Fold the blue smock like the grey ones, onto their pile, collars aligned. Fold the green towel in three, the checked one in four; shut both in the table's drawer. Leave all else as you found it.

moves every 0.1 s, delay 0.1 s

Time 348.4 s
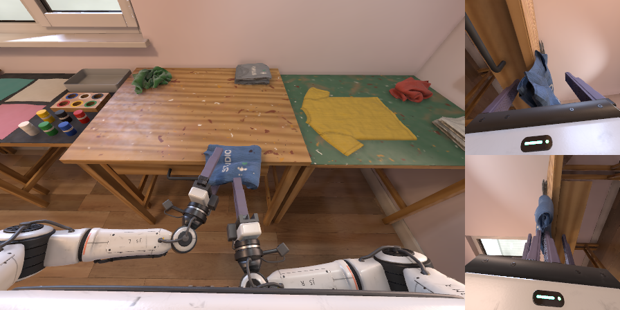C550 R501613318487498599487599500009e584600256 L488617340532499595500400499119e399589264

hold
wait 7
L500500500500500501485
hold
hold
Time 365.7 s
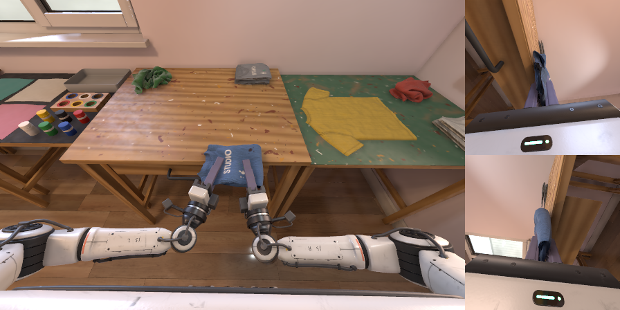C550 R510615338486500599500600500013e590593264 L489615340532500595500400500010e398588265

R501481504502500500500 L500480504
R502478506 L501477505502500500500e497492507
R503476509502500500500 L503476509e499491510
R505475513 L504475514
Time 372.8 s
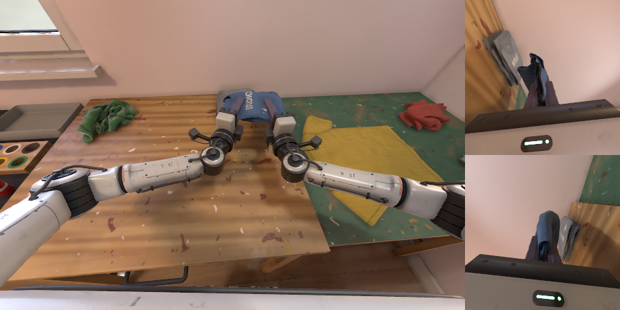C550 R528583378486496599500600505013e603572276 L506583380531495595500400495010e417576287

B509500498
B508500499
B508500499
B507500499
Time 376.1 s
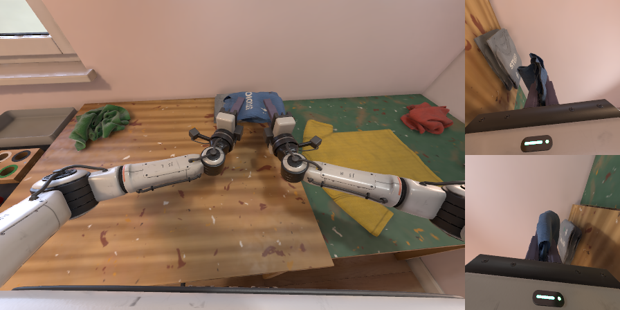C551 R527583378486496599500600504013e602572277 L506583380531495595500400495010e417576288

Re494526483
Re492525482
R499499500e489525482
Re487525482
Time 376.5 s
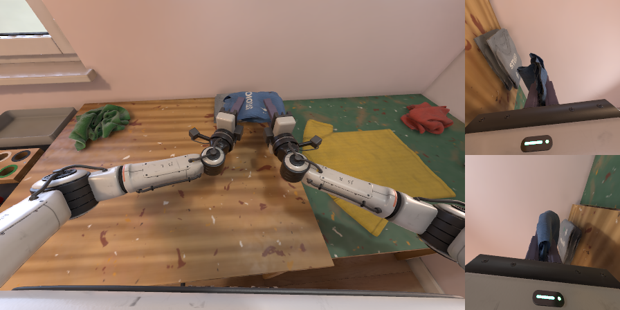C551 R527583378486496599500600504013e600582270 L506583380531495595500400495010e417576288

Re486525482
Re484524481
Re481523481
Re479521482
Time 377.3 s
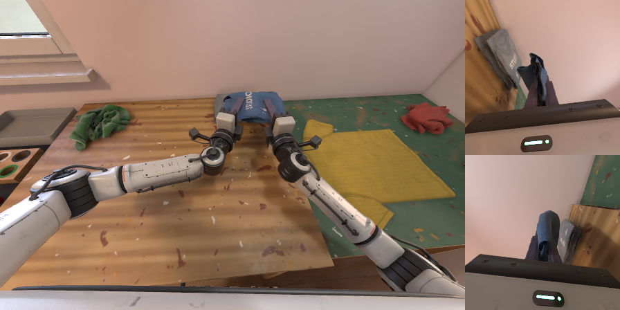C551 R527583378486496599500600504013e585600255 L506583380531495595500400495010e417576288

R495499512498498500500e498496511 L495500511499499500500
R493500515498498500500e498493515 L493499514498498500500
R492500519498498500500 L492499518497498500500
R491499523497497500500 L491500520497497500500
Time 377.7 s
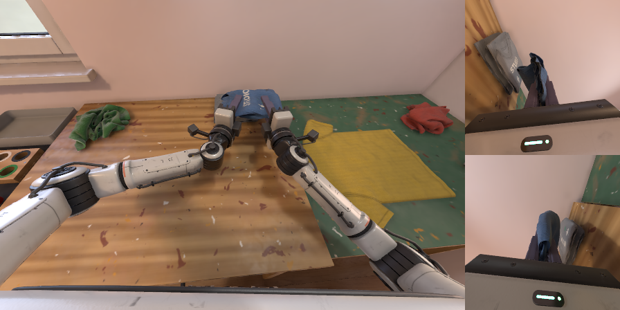C551 R525583383484498599500600502013e583599259 L504583385528498596500400497010e417575289

R490499524497497499500 L490500522497497499500
R490500524497497499500 L489500523497497499500
R489501525496497500500 L489501522496497500500
R490501525496497500500 L490501522496497500500
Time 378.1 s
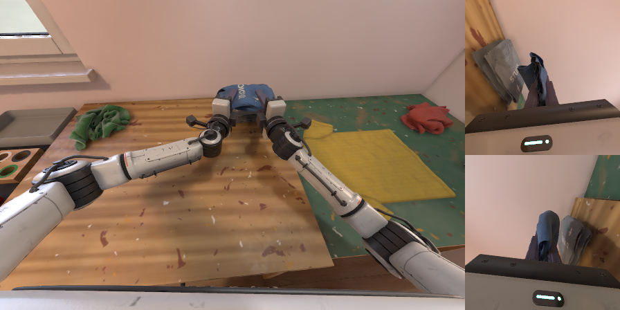C551 R521583393480502598501600498013e580594269 L500583394524502597499400502010e419573291

R491501525496497500500 L490500523496498500500
R492502525496498499500 L491502523496498500500
R492503525495499499500 L492504525495499499500e509488508
R494505525494500499500 L493506525495500499500e510487509
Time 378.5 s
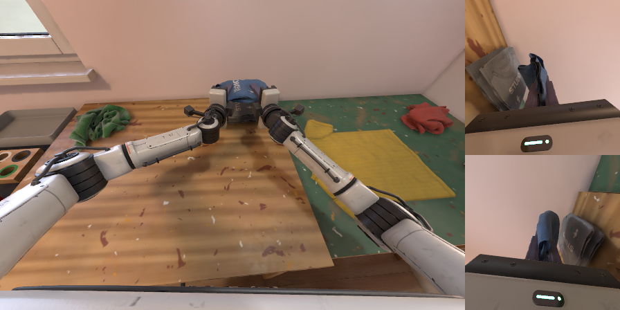C551 R517583405476508597501600492013e577587279 L495584405521508598499400508010e422569294

R494506525494500499500 L494506525494500500500
R494506525494500499500 L494507525494500500500
R494506525494500500500 L494506525494500499500
R494506525494500500500 L494506525494500499500
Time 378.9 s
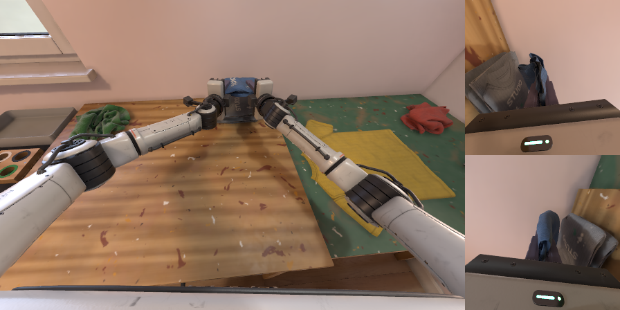C551 R514586416476516596502599484013e570578288 L493586416521515597499401516010e428564297

R494507525494500499500 L494507524494500499500
R495508522494500499500 L494509522494500500500
R496512517493500499500 L495513517494500500500
R497516512493500499500 L497515511493500499500
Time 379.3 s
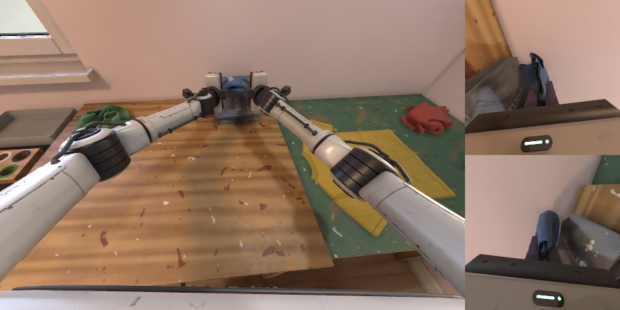C551 R511589426476523594502597476013e560567295 L490590427521523595498403524010e437559300

R499517506493500499500 L498517506493500499500
R500516502493500499500 L499516502494500500500
R501513500494500499500e476486501 L500514500495499500500
R501508499e480491499 L499508500
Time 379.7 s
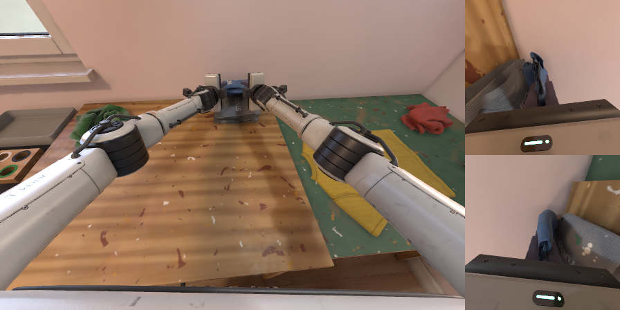C551 R510596430476533591504594467013e545555298 L489597430521532592497406534010e450556300

R501505499498501500500e489496499 L499503500
R501501500e497499500 L499502500499500500500
hold
hold
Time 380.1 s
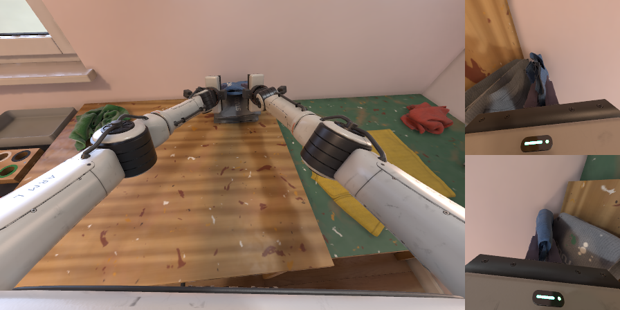C550 R510597430476535591504593465013e542554298 L489598430521534592497406535010e451556300

hold
hold
hold
L499501499
hold
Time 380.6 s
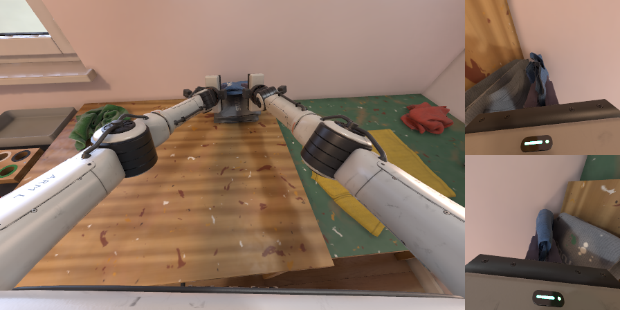C551 R510597430476535591503593465013e542554298 L489598430521534592497406535010e451555300

hold
hold
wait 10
R500502498499499499500e515506501 L500503497
R501504495e530512501 L501504494
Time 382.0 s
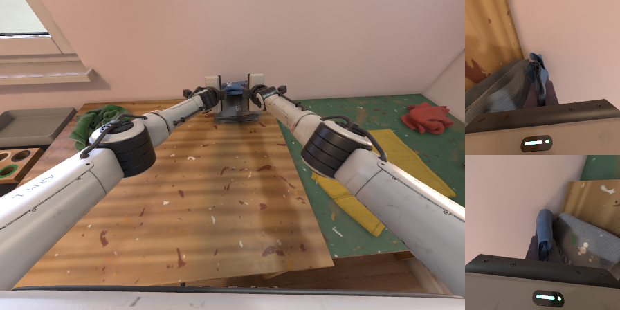C551 R510597430476535591503593465013e542554298 L489599430521534592497406535010e451556300

R502505492500500500500e536516499 L503504491
R504506489501500500500e535518497 L503504489500500499500
R503506487501500500500e529518494 L503505487501501499500
R503504487502500500500e524516493 L503504488502501500500
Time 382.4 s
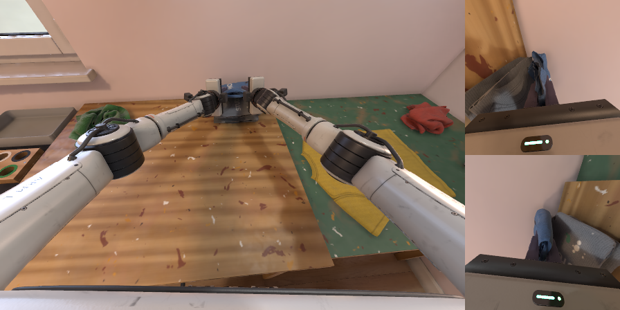C551 R511599427476535591505594465013e555561298 L490600427521534592496406535010e443558300

R503505488502500500500 L503505488502500500500
R503506489502500500500 L503505489
R503505491 L502505491501500500500
R502503494 L501503493
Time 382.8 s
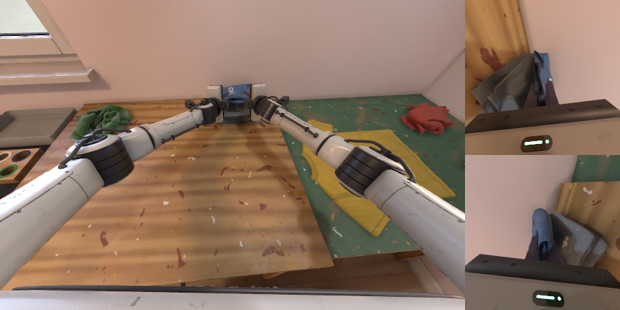C551 R512602421476532592504595468013e565569294 L491603421521531593496405532010e436564298

R501502497500500500500
L500500499500500500500
L500500500
hold
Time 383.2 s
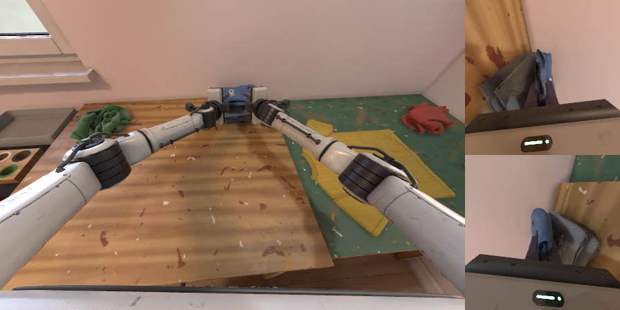C551 R513602420476531592504595469013e566570293 L491603420521530593497405531010e435564298

hold
R500501499501500500500 L500502500502500500500
R500503499503500501500 L500503499503500500500
R500504499504500501500 L500504499504500500500
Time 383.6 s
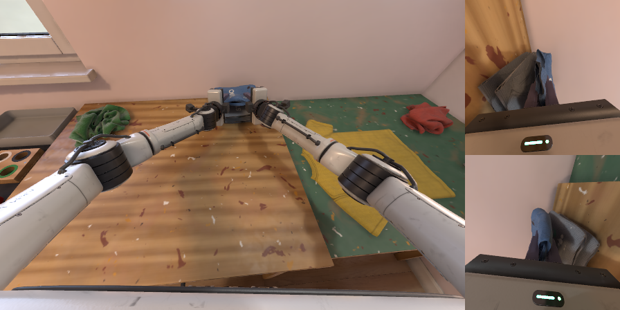C550 R513603420476530592504595470013e566571293 L492604420521528594497404529010e435565297

R500503498504500501500 L500504499504500500500
R500502498
hold
hold
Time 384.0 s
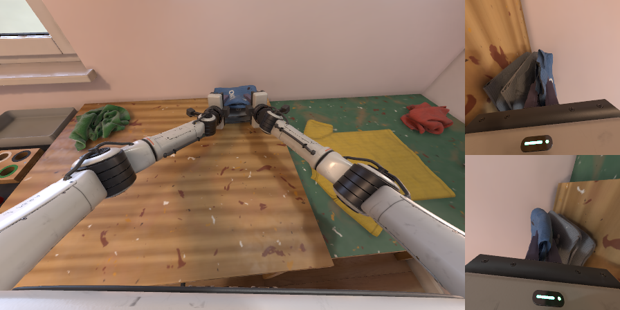C550 R513604419476525594502597475013e564575290 L492605419521524595497403525010e436569296

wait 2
L499498501500500500510
L499496501500500500516
L500495502
L500494502500500500531
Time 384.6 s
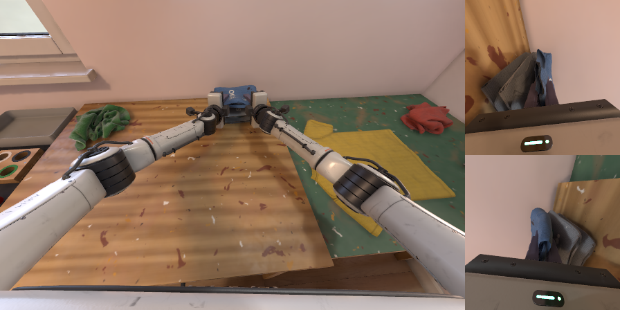C551 R513604419476525594502597475013e564575290 L492604419521524595497403525010e436568296

L500493502
L499494501500500500511e496493503
L495496500
L491497499
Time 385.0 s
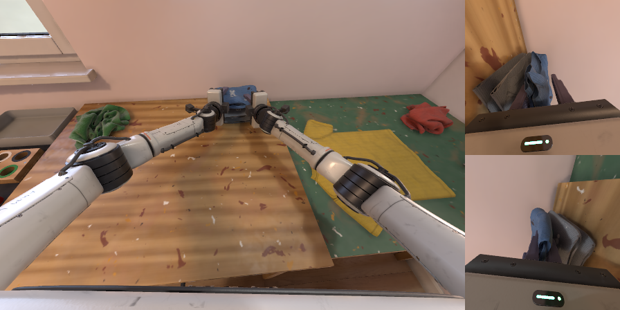C550 R513604419476525594502597475013e564575290 L491601420521523595497403524047e435566297

L487499497
L482499497
L481500496
L481500496
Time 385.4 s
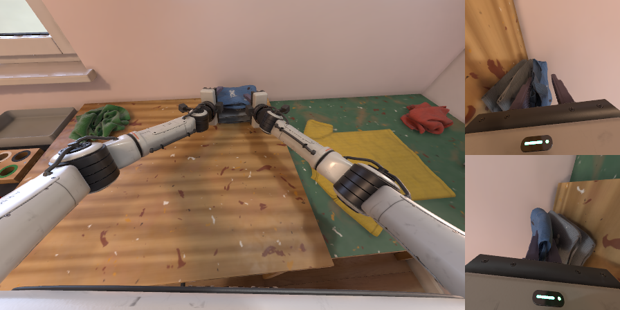C551 R513604419476525594502597475013e565575290 L485600419521523595497403525047e428566296

L481500495
L481500495
L481500495
L482500495
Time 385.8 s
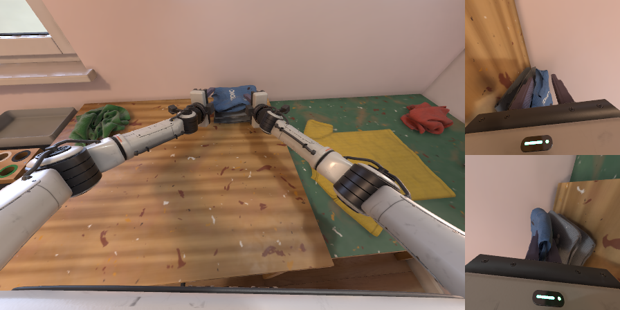C550 R513604419476525594502597475013e565575290 L476600417521524595497403525047e420566294

L485500496
L488500497
L493500498
hold
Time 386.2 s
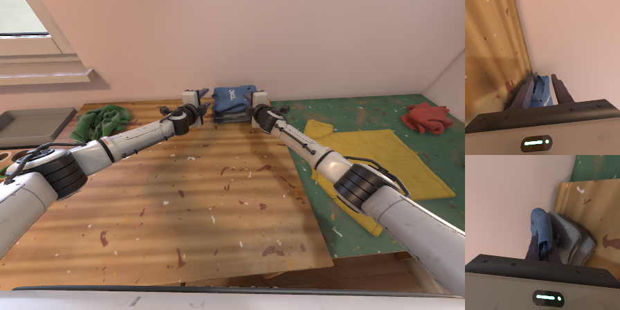C551 R513604419476525594502597475013e565575290 L470600415521524595497403525047e413566292

hold
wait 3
L501499501
hold
hold
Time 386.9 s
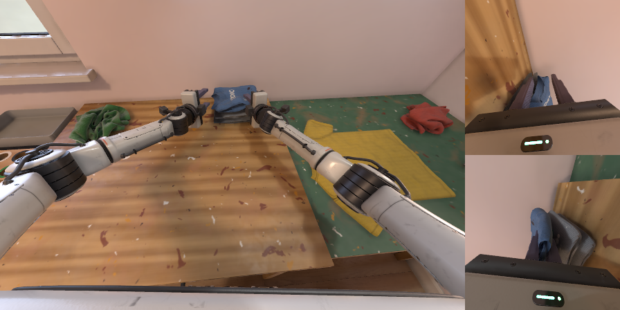C551 R513604419476525594502597475013e565575290 L470600415521523595497403525047e413566292

hold
L501495499499501502492
L502490498498502504478
L503485498497502505500
L505484498495502506470
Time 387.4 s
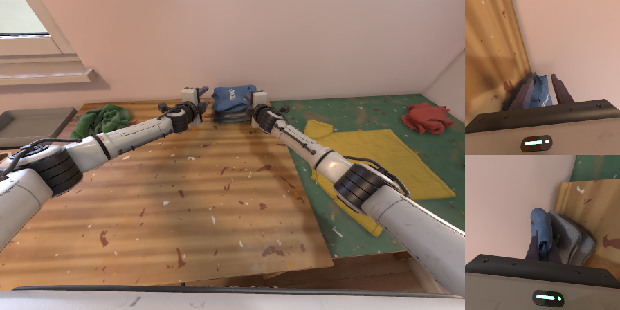C551 R513604419476525594502597475013e565575290 L471598415522525594500403526047e412563293

L511488498495501505500
L517495499496501503489
L521500500497501502500
L521500502497500501496e518491508
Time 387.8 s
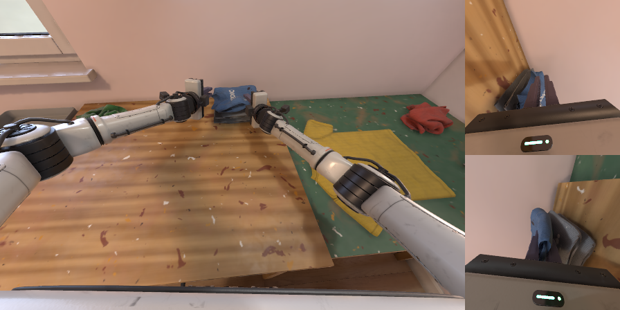C550 R513604419476525594502597475013e565575290 L475593414522533592507406532011e413554297

L522502501497499500500e520492508
L522503501497500500495e520495507
L520508501
L517511501
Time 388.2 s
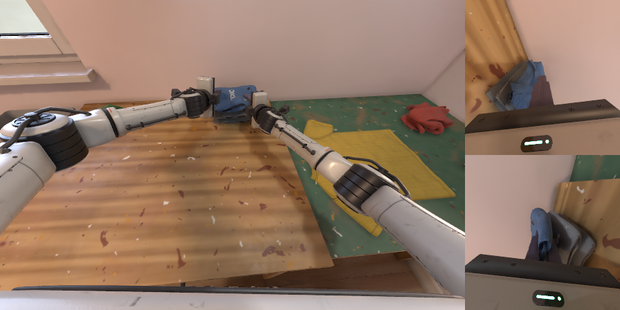C551 R513604419476525594502597475013e564575290 L486594415521537590508407536000e423552300

L513516500
L508518501
L504517501
L501514499
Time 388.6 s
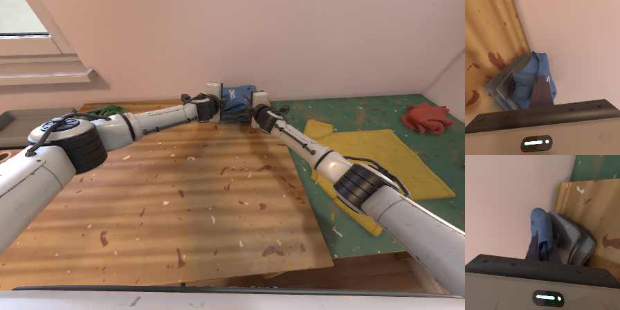C550 R513604419476525594502597475013e564575290 L490600415521537590508407536000e428555300

L499507499
hold
hold
hold
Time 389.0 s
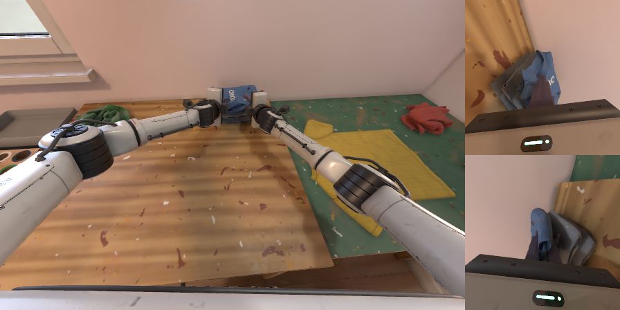C550 R513604419476525594502597475013e564575290 L491604415521537590508407536000e429558300

hold
R500498501500500500509
R500496501500500500515
R500495502
R500494502500500500530
R500493502
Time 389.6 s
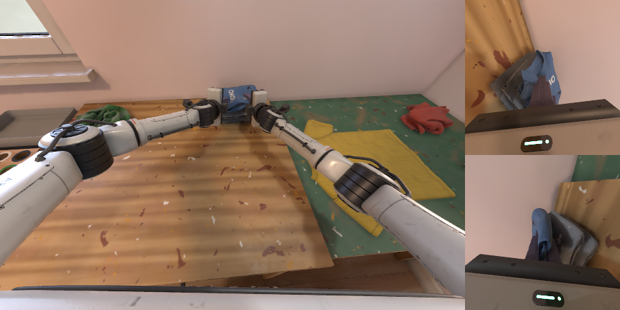C550 R513602420476525594502597475019e565575291 L491604415521537590508407536000e429558300

R501494501500500500510
R504495501
R508497500
R513498499
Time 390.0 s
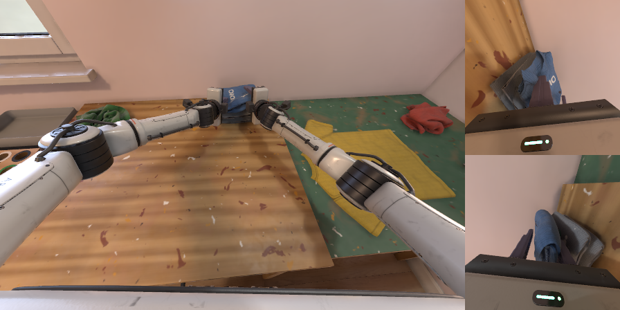C550 R513600420476525594502597475050e566573291 L490604415521537590508407536000e429558300

R516500499
R517500499
R518500498
R518500498
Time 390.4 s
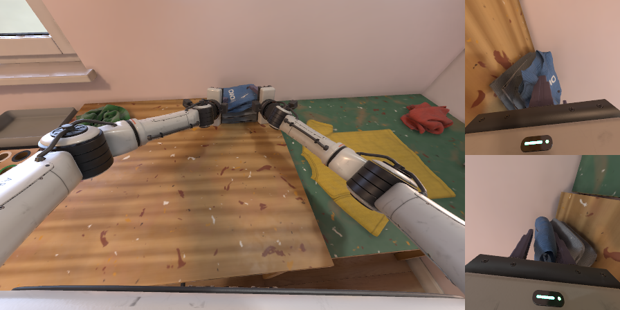C550 R520599420476525594502597475050e572573291 L491604415521537590508407536000e429558300

R517500498
R516500498
R517500498
R516500498
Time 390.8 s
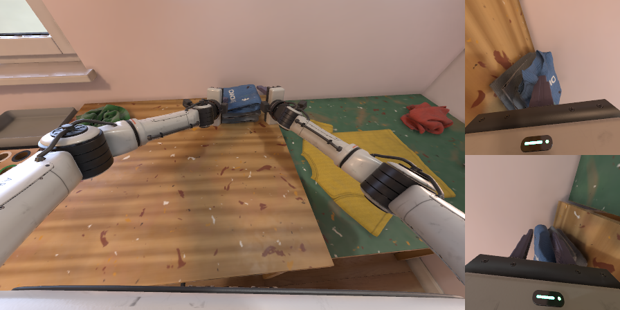C550 R528599419476525594502597475050e578573289 L491604415521537590508407536000e429558300

R513500498
R508500499
hold
hold
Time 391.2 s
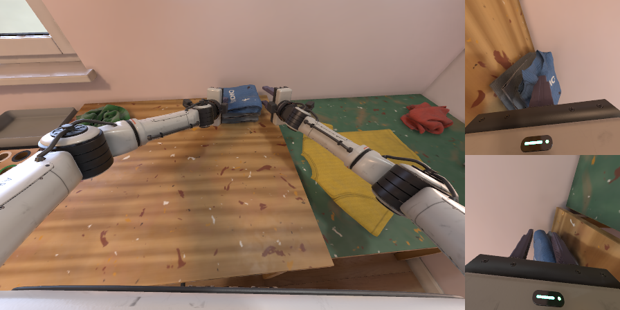C550 R533599418476525594502597475050e583572288 L491604415521537590508407536000e429558300

hold
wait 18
R501497498 L500495500
R503493496 L500488499500499501510
R505489493 L500481498500499501509
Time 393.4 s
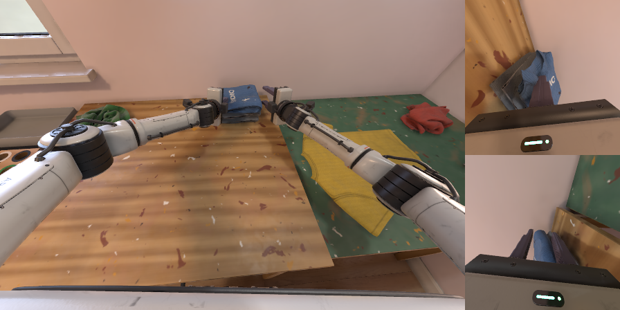C551 R533598417476525594502597475050e585572287 L491602415521537590508407536000e428556300

R505486490500500499500 L499477497499500501513
R506483486498499496500 L497473493498501502500
R505480483496497492497 L496472488497502504509
R504479480494496488500 L493475484495502506500
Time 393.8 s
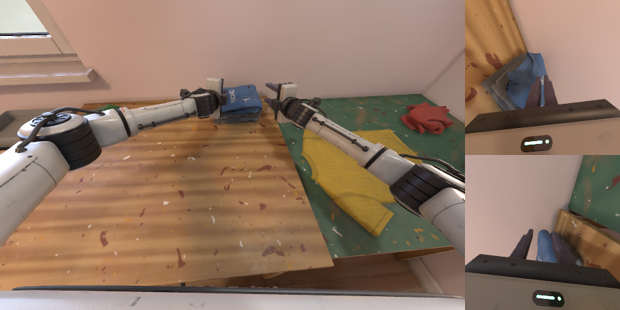C551 R536591412476527593507596474050e594565286 L490592412520540590511408538008e422548301

R502481477492496486500 L491479481494503508516e483467501
R502482476492496485500 L490480480493504509500e482467498
R502482477492495485500 L489480480493504508521e483470497
R501482478492495485500e507480501 L490481480493504508500e486473496
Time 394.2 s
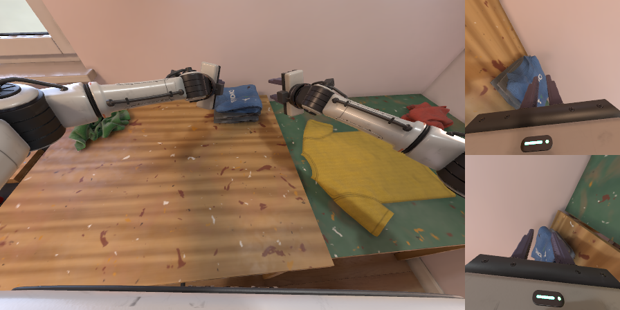C551 R537583402478541588528589465047e603550287 L486582404519550585524414545030e414535300

R500483478492495485500e506467502 L490483480493504509500
R498488479492492486500 L490487481494505510500
R498489482494490487500 L490491481494507511503
R495495482494489487497 L490495481494509511500
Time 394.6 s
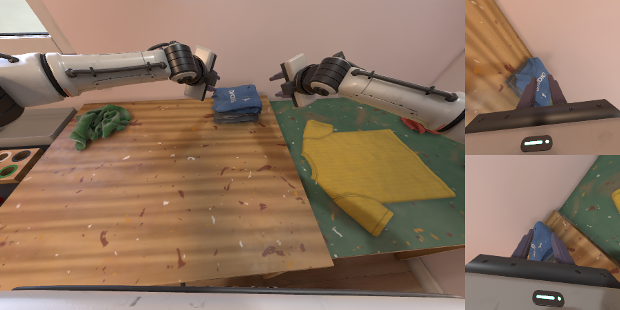C550 R537576393480556581551576460047e605538287 L481575395517560578539423550033e409526298

R494495483494489487496 L490496482494509511500
R493496483494489488500 L489497481494509512500
R493496484494489488500 L489497481494509512500
R494496484495489487500 L490497481495509512500
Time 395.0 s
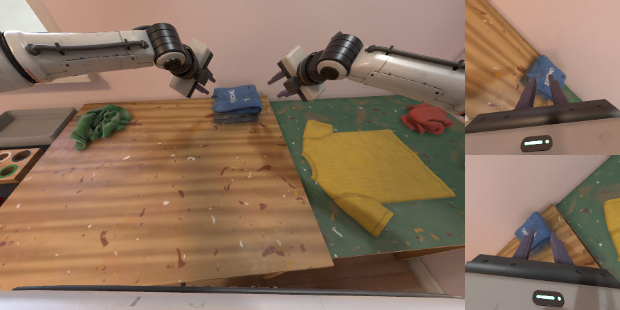C550 R534575385479566572570562464043e605531287 L477574387516569570558436550033e405520295

R494496483495489487500 L489497482495509512504
R494496483494489488500 L489497481494509512500
R494495484494489488500 L490496481494509512505
R494496484494489488497 L490497481494509512500
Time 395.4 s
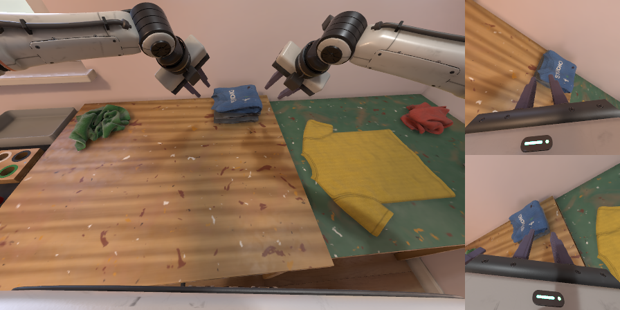C550 R532573379481574564584546472043e603527288 L473572380513576563573450546037e403516293

R494496484495490488500 L490497482494508511500
R495496486495491489500 L491497484495507510500e499489496
R495497488496492491500 L493498487496507508500e499490496
R497498491497494494500 L494498490497505506500
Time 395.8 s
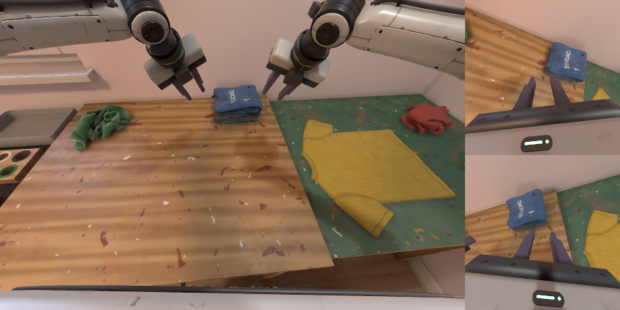C550 R530571372486582555594528483040e599522290 L468571372507583556586467539038e402512291

R498500493498496495500 L496499493498503505500
L498499497
hold
hold
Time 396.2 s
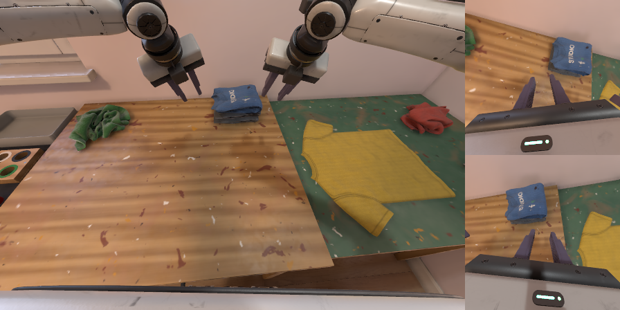C550 R529571369489585552597520489040e598520291 L466570369504585553590474535038e402510290

hold
B496500500
B485500500
B474500500
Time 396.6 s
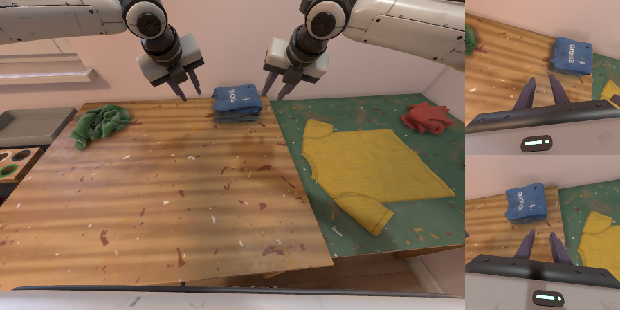C551 R529571369488585552597520488040e598520291 L466570368504585553590474535038e402510291

R500497497500500500500 L500498497 B473500500
B483500500
B494500497
B498500490
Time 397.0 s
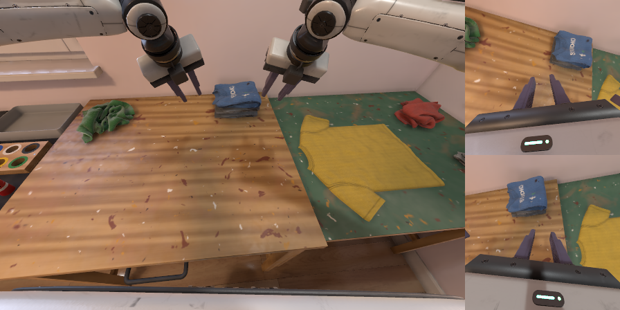C550 R529570369488585552597520488040e597520292 L467570369504585553590474535038e402510291

R500501501 B496500482
B492500473
R501499499 L502499499 B488500464
B485501456
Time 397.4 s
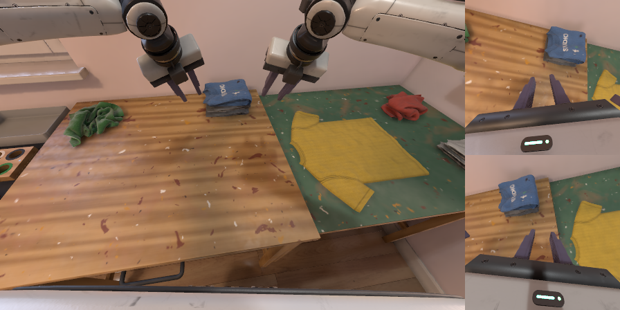C551 R529570369489585552597520488040e598520291 L467570369504585553590474535038e402510290

B483501449
B480501442
R501500499 B478501436
L501499500 B477501431
